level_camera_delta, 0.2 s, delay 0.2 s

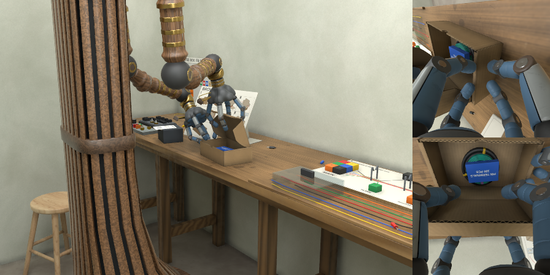R 95 422 2069, 24 96 14, 25 -20 95, 93, tips 0 -59 179, 58 0 179, 11 53 177, -56 -5 179. L -3 522 2162, 43 68 -59, -85 52 -2, 44, tips 0 28 179, 27 1 178, -3 -35 181, -28 0 179. Base. Camera 594, 0 23 97, 100 1 0

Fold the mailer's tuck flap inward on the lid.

R516477509491500517504t500500500i500500500m490505502r498505501 L500511499502499503484t500500500i494508498m491510496r500500500 B500500500
